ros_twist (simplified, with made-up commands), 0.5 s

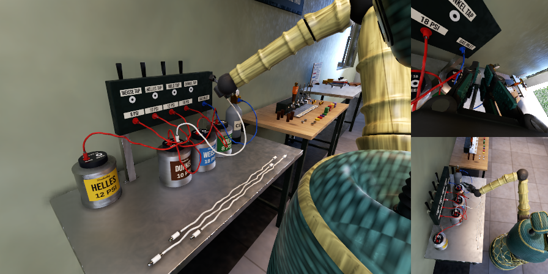R 822 -440 447, 75 -59 -29, -39 -75 53, 14. Base. Camera 81 315 638, 69 -61 -39, -66 -75 0

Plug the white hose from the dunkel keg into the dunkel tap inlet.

twist: {linear: {x: 0.238, y: 0.065, z: 0.000}, angular: {x: 0.19, y: -0.06, z: 0.99}}
gripper: {position: 0.000}
cmd_vel: {linear: {x: 0.000, y: 0.000}, angular: {z: 0.002}}
